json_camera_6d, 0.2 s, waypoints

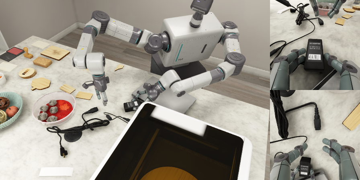R -166 50 1077, 2 75 66, -42 -59 69, 39, tips 0 -28 145, 12 28 146, -12 28 146. L 2 77 1120, -78 57 26, -25 -66 71, 49, tips 0 33 146, 12 -32 147, -12 -34 147. Camera 1748, 0 -73 -68
{"right": {"position": [-0.166, 0.050, 1.077], "rotation": [-0.907, 0.292, -0.302, -0.420, -0.590, 0.689], "gripper": 0.039, "thumb": [0.000, -0.028, 0.145], "index": [0.012, 0.028, 0.146], "middle": [-0.012, 0.028, 0.146]}, "left": {"position": [0.002, 0.077, 1.120], "rotation": [-0.574, -0.489, -0.656, -0.247, -0.660, 0.709], "gripper": 0.049, "thumb": [0.000, 0.033, 0.146], "index": [0.012, -0.032, 0.147], "middle": [-0.012, -0.034, 0.147]}}

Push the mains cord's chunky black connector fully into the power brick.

{"right": {"position": [-0.198, 0.059, 1.072], "rotation": [-0.916, 0.279, -0.289, -0.401, -0.586, 0.704], "gripper": 0.040, "thumb": [0.000, -0.029, 0.145], "index": [0.012, 0.028, 0.146], "middle": [-0.012, 0.028, 0.146]}, "left": {"position": [0.002, 0.076, 1.120], "rotation": [-0.574, -0.487, -0.659, -0.247, -0.663, 0.706], "gripper": 0.030, "thumb": [0.000, 0.027, 0.146], "index": [0.012, -0.026, 0.147], "middle": [-0.012, -0.030, 0.147]}}
